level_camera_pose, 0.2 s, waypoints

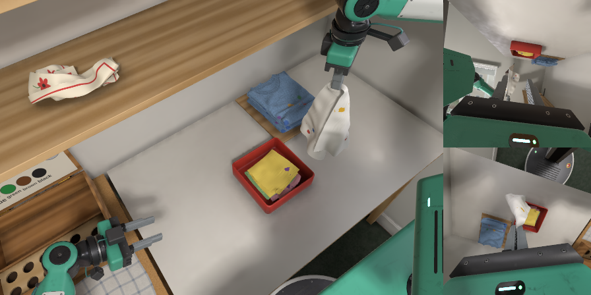R 233 502 527, 7 100 0, -48 4 -88, 2. L -219 731 277, 82 35 46, -49 0 87, 41. Base. Camera 938, -5 81 58, 100 7 0
R558625382507600500452504412002 L445683319582535546451500587041 B500500500

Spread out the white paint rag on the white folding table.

R551625376509600500448505415001
